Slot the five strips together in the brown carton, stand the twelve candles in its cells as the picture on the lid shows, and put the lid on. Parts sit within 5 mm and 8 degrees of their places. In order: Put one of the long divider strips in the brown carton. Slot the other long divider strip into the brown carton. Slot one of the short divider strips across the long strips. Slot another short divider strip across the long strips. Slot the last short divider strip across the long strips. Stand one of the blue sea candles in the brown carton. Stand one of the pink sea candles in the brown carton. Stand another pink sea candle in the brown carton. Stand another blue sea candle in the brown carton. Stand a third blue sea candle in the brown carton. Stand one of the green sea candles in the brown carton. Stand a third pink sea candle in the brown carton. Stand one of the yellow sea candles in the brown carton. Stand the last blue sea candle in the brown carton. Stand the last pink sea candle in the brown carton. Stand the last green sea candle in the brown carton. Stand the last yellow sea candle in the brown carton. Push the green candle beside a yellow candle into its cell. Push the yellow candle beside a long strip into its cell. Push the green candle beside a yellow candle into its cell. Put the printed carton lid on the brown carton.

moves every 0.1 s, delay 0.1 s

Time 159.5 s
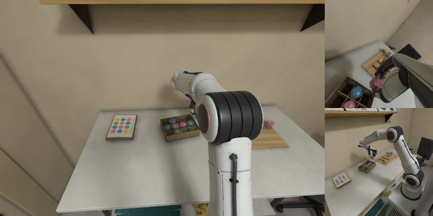C538 R554641419506600501597494525037t521536676i533594678m509595677r485561579l469559572e533551306

R447501508
R448502508
R448503508
R448504508500500502500
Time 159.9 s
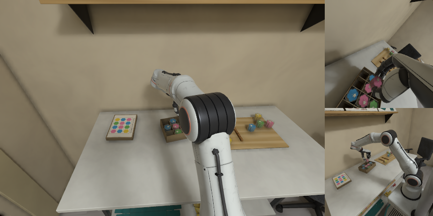C538 R531642422506600500597494525037t522536676i533594678m509595677r485561580l469559572e524557312

R449506508
R454507507
R467509505
R483509502
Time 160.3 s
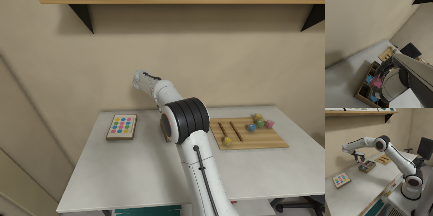C538 R511646426506600500597494525037t522536676i533594678m509595677r485561580l469559572e515565318

R495505501
R500501500
hold
hold
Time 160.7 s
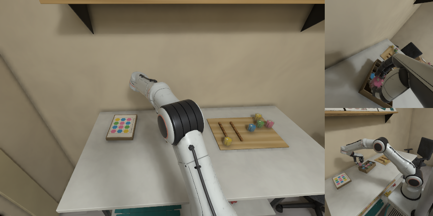C538 R509648426505600500597495525037t522536676i533594678m509595677r485561580l469559572e514566318

R503502498t501509498
R503508497t501507499i500496499m500498500
R502514497t501506499
R501518498l501500501
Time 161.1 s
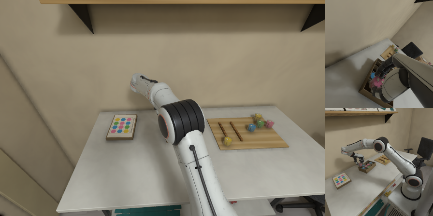C538 R509651426505600500597495525038t522536676i534594678m509596678r485561580l469559572e515566319

R501517499t501505499i499497499r500500501
R501513499i499497500m500498500r500499502l501499502
R501506499r500499502l501499502
Rt500504499m500499499r500499502l501499502
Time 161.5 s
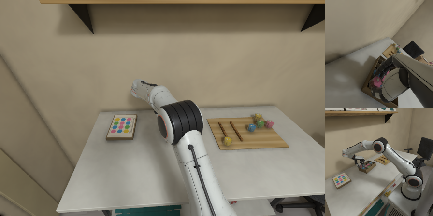C538 R509658425505600500597495525038t522536676i534594678m509596678r485560582l469558574e514567319

hold
Rr500500501l501500501
Rt499495501i500501500m500501500r500500501l501500501
Ri499501500
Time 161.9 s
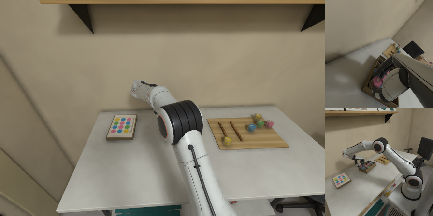C538 R509658425505600500597495525039t521534676i534594679m509596678r486560583l469558575e514567319

Rt500495501m501501500
Rt500496500i499501500m500501500
Rt500496500i499501500m499502500
Rt499496500i499501500
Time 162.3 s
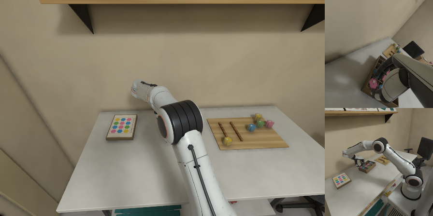C538 R509658425505600500597495525047t521528677i532595679m509597678r486560584l470558576e514567319

Rt499496500i499501500
Rt499496500i499501500m499502500
Ri499501500
Ri499501500m499502500
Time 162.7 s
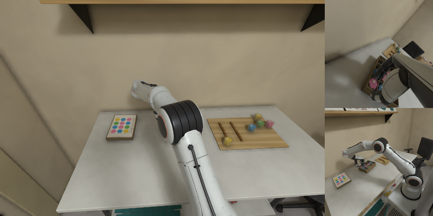C538 R509658425505600500597495525054t520523677i531597679m508600678r486560584l470558576e514567319

Ri499501500m499502500
Ri499501500m499502500
Ri499501500m499502500
R502498499t501506499i504506499m502502500r501495506l501496505
R505492498
R510486495t501505500r500497505l501497505
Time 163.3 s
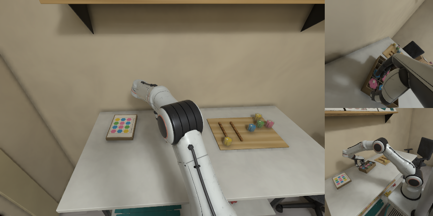C538 R510657425505600500597495525054t521527676i533602678m508603678r487555589l470554580e515566319

R524485489i501502500r500500503
R538488483l500500502
R546491480r500501502l500501502
R549493478
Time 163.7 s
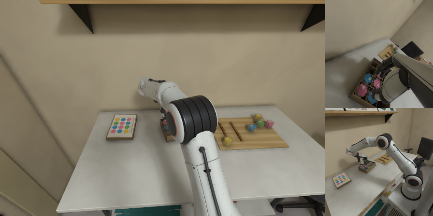C538 R524652419504600501597496526053t521529677i534604678m509603678r487555592l470554583e522557311

R549495478500500499500r499501502l500501501
R548496479r499501502l500501501
R548497479
R548498478
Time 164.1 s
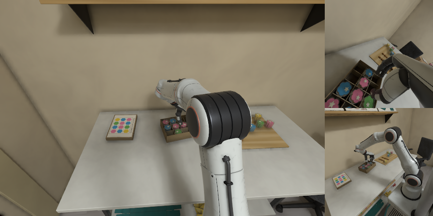C538 R546650410504600501596496526053t521529677i534604678m509603678r486557594l469555584e531549301

R548499478
R549499478
R549500478
R548500478500501498500
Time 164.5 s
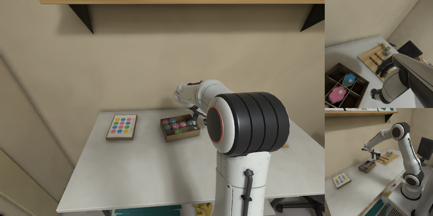C538 R567651400504600501596496526053t521529677i534604678m509603678r486557594l469555584e538544292

R548501479
R549503478
R547505478
R542506481
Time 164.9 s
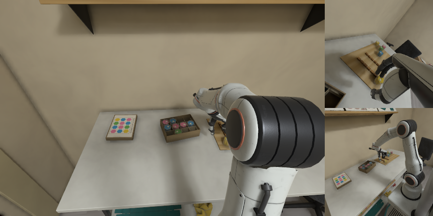C538 R588652391505600501597495526053t521529677i534604678m509603678r486557594l469555584e543542286

R530509487
R516511492
R506507497
R502502499
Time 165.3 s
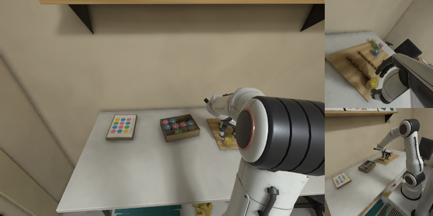C538 R597656387505600501597495525053t521529677i534604678m509604678r486557594l469555584e545542286

hold
hold
hold
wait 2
R499499499
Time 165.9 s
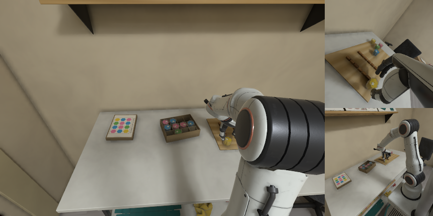C538 R597656387506600501597494525053t521529677i534604678m509604678r486557594l469555584e545542286

hold
hold
hold
R501510500t500506500i500496500m500495500
R501520501
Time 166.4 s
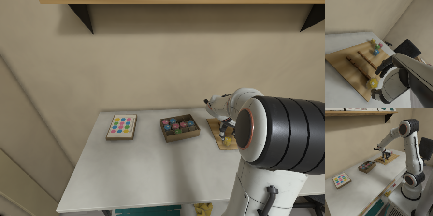C538 R597657387506600501597494525053t521529677i534604678m509603678r486557594l469555584e545542287

R501518500t500506500i500496500m500495500
R500508500t500505500i500496500m500495500
R500502499t500505500i500496500m500495500
R500500499t500499500i500496500m500499500
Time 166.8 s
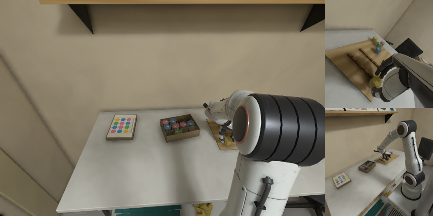C538 R597663388506600501597494525040t521536677i534598678m509597678r486557594l469555584e546543290

Rt500502499i500501500
Rt501506499i499499500m500498499r500501498l501500499
Rt501511498i499498500m500496499r500500496l501501496
R500497499t501511498i499496499m500495498r500500496
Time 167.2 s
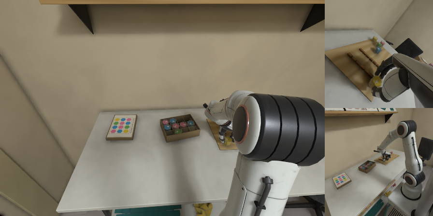C538 R597663388506600501597494525038t521538677i533598678m509597678r486557592l470556583e546543290

R500488499i500495499r500500496l501501496
R500477500m500494498r500500496l501501496
R498468501r500501496
R494463505t500510498r500501496l500501497
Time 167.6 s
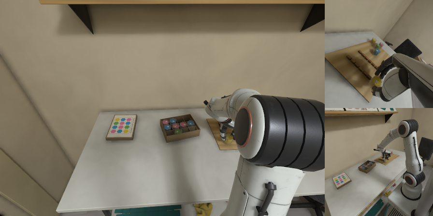C538 R597655388506600501597494525037t521538677i534597678m509596678r486557587l470557578e545542285

R483469515r500501496l500501497
R472476527
R465484533r500501496l500501497
R463489534500499501500
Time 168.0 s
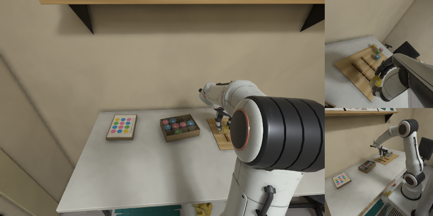C538 R586644398506600501597494525037t521538677i534597678m509596678r486558582l469558574e543543289

R463493534
R462495535r499502498l500501499
R462497535
R463498535
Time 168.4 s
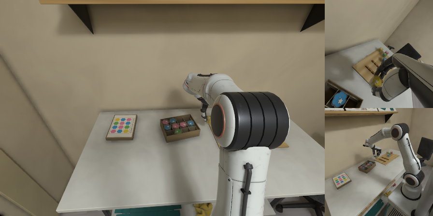C538 R572642412506600501597494525037t521538677i534597678m509596678r486559580l469559573e540546298

R462500535
R464502533
R464505534
R466509532
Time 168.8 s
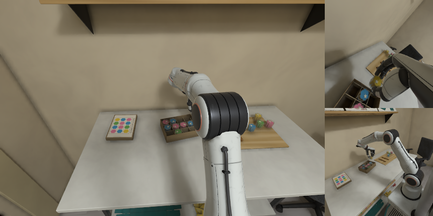C538 R553643429506600500597494525037t521538677i534597678m509596678r485560580l469560572e532558315

R477512521
R488513511
R496507504
hold
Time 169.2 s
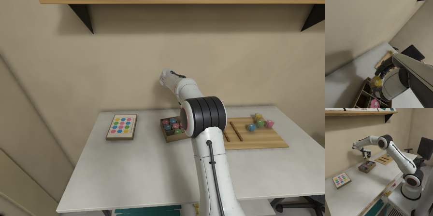C538 R546648436506600500597494526037t521538677i534597678m509596678r485560580l469560572e529565322

R501498499
R501499499500500501500
hold
hold
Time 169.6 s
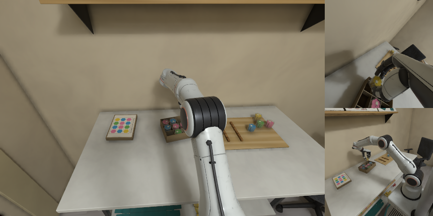C538 R546648436505600501597495526037t521538677i534597678m509596678r485560580l469560572e529565322

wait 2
R501503499t500508498m500496499r500501499
R501508499t500507498i499497499
R501516498t500506499m500497500r500501500
R501520498r500500501l501499501
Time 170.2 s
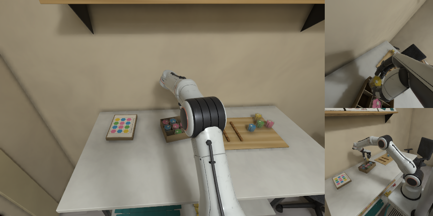C538 R546652436505600500597495526038t521538677i534597678m509596678r486561579l469560572e529565322

R500518499t500506499r500500502
R500512499t500506499i500498500l501499502
R500506499r500500502l501499502
Rt500505499r500499502
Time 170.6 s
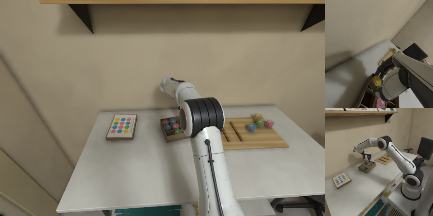C538 R546658436505600501597495526038t521537677i534597678m509596678r486560582l469559574e529567324

Rl501499502
Rr500499501
Rt499495501i500501500m500501500
hold
Rt499495501i499501500m501501500
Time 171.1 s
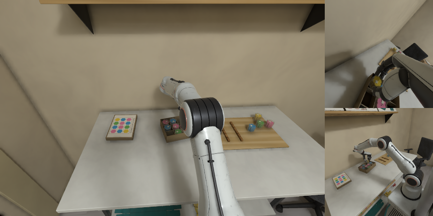C538 R546658436505600501597495526041t521535677i534598678m509597678r486559584l470558576e529567324

Rt500497500i499501500m500501500
Ri499502500m499502500
Rt500499499
Rt499499500i499502500
Rt499498500i499502500m499501500
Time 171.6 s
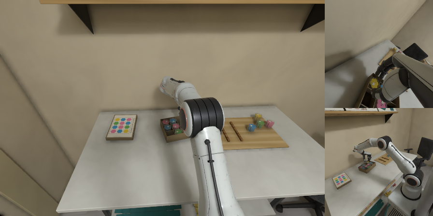C538 R546658436505600501597495526048t520530677i532601678m508599678r486559584l470558576e529567324

Rt499498500i499502500m499501500
Ri499502500
Rt500499499i499502500m499501499
Rt500498500i499502500m499501500
Rt500498500i499502500m499501500
R501498499t502501500i503500500m502504500r500497506l501497505
R505492498500499500500
